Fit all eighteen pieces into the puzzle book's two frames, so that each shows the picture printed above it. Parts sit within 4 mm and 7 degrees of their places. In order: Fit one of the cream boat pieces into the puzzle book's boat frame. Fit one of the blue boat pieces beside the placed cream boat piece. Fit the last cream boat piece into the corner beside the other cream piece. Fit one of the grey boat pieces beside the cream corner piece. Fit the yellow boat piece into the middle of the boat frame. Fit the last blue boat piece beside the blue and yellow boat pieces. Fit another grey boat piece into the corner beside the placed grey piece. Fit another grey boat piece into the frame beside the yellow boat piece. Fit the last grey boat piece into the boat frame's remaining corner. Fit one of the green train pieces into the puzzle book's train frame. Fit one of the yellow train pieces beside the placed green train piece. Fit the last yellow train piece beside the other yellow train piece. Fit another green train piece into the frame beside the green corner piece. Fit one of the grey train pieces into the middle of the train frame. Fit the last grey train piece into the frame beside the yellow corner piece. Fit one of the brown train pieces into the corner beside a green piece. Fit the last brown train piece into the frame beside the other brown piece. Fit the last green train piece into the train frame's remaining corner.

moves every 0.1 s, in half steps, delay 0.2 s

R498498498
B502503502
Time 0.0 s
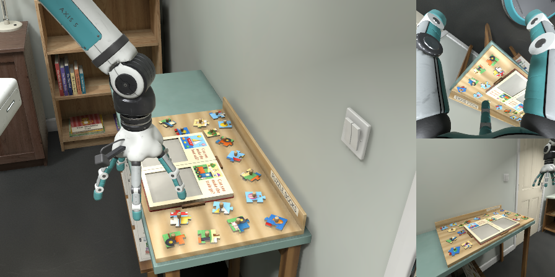C532 R467651446500600500497500600158t500410647i585472647m553573647r447573647l415472647e395517459

B506511507
B512522513
B517533519
B521542524
B525549528
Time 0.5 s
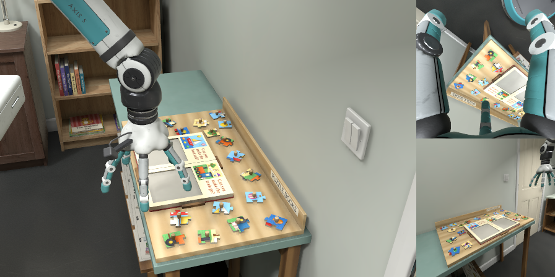C532 R472650459500600500494500600158t500410647i585472647m553573647r447573647l415472647e400517471

B527554531
B528556532
B527555532
B526552531
B524547528
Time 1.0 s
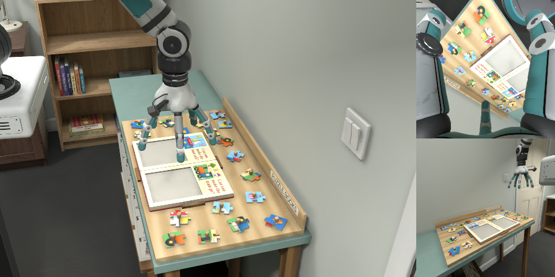C532 R485651505500600500482500598158t500410647i585472647m553573647r447573647l415472647e412517507

B520540524
B516532519
B511522513
B505510506
hold
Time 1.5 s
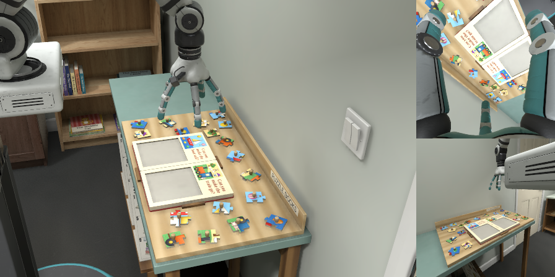C532 R491650538500600499474500597158t500410647i585472647m553573647r447573647l415472647e417517534

hold
hold
hold
hold
hold
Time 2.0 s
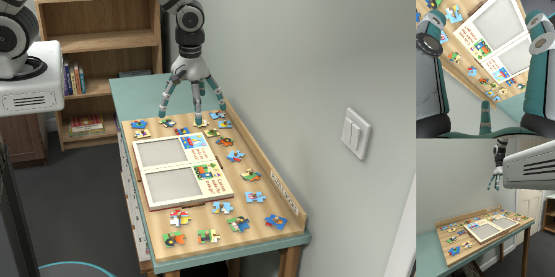C532 R491650538500600500474500596158t500410647i585472647m553573647r447573647l415472647e417517534

hold
hold
R498504498
R498518498e502520500
R500534498e500536500
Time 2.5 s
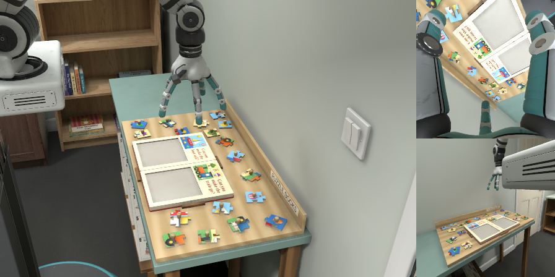C532 R491651538500600500474500596158t500410647i585472647m553573647r447573647l415472647e418517534

R498546498e502544500
R498548498e506544501
R498544498e504542501
R498538498e500540500
R498536498e498540500
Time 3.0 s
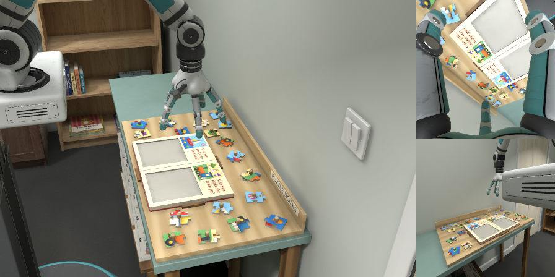C532 R491663538500600500474500596158t500410647i585472647m553573647r447573647l415472647e419528534

R498532498e496540501
R498522498e492534499
hold
hold
hold
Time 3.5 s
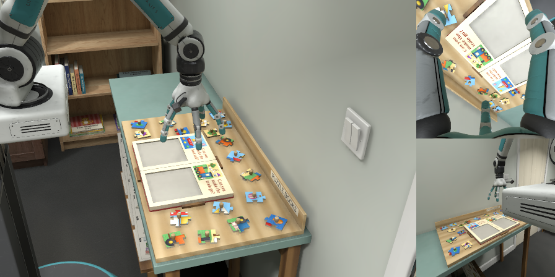C532 R491670538500600500474500596158t500410647i585472647m553573647r447573647l415472647e417537534

hold
hold
R500502498t500502500i498501500m499498500r501498500l502501500
R501502496500498500500t500506500i494502500m497495500r503495500l506502500
R503506493500496500500t500509500i492503500m495493500r505493500l508503500
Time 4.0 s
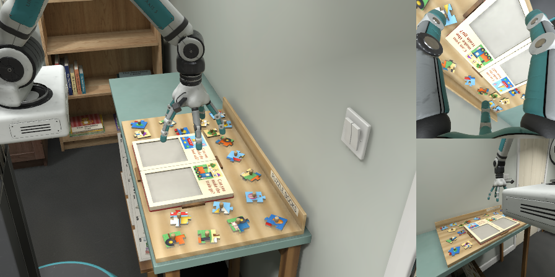C532 R491671538500600500474500596158t500411647i585472647m552572647r448572647l415472647e418537534

R503508491500494500500t500510500i491503500m494492500r506492500l509503500
R505512491500492500500t500509500i491503500m494492500r506492500l509503500
R506512489500492500500t500507500i490503500m494492500r506492500l510503500
R508512489500492500500t500505500i490503500m494491500r506491500l510503500
R508512489500492500500t500505500i490503500m493491500r507491500l510503500
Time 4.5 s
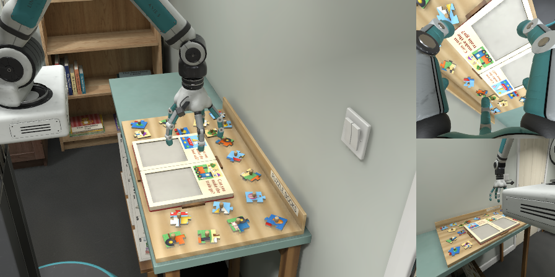C532 R492673536500600500468500595133t500425647i571477647m544560647r456560647l429477647e421539534

R506514489500492500500t500506500i490503500m493491500r507491500l510503500
R506512489500492498500t500507500i490503500m494491500r506491500l510503500
R506512489500492498500t500508500i489504500m494491500r506491500l511503500
R506512489500492500500t500509500i489504500m493491500r507491500l511504500
R508514489500492500500t500509500i489504500m493491500r507491500l511504500
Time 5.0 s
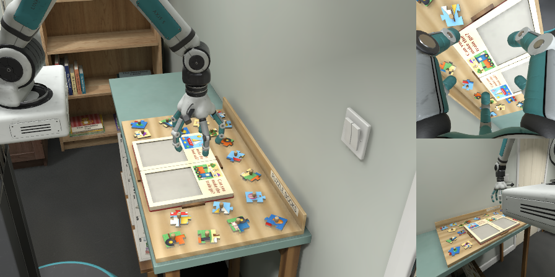C532 R495677533500600500460500592104t500435647i555482647m534546647r466546647l445482647e425541533

R508512489500492500500t500509500i489503500m493491500r507491500l511504500
R506512489500492500500t500508500i489503500m493491500r507491500l511504500
R506512489500492500500t500509500i489503500m493490500r507490500l511504500
R507512491500492500500t500510500i489504500m493490500r507490500l511504500
R507512491502492498500t500511500i489504500m493490500r507490500l511503500
